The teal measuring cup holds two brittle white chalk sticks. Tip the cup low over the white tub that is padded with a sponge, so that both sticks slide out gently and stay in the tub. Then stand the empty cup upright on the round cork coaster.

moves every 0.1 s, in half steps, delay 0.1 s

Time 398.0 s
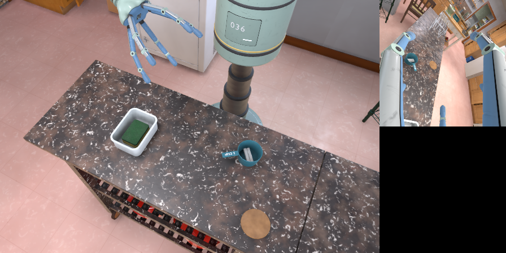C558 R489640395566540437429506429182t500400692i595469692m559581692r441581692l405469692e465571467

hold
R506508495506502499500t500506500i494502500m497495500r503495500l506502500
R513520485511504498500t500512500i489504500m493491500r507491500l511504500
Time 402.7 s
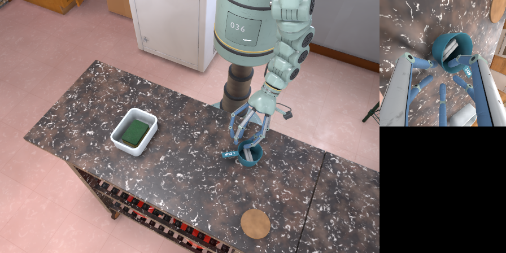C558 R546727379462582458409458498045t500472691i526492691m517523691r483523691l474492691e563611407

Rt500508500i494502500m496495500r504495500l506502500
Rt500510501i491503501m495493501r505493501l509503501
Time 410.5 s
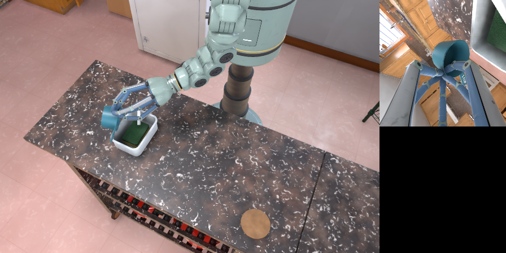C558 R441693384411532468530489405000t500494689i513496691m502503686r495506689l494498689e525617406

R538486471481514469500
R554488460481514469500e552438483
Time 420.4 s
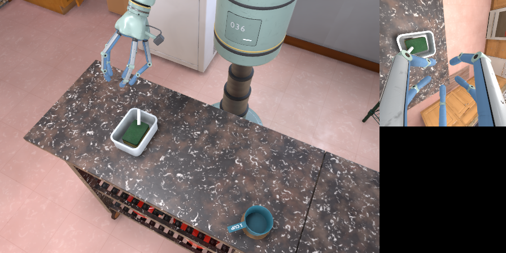C558 R448667397464582455407463507057t500465691i533489691m521528691r480528691l467489691e494555446

hold
hold
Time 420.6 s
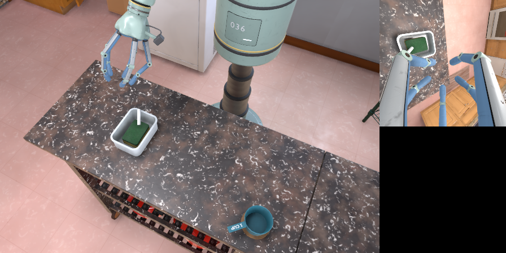C558 R448667397464582455407463507057t500465691i533489691m521528691r480528691l467489691e494555446

done
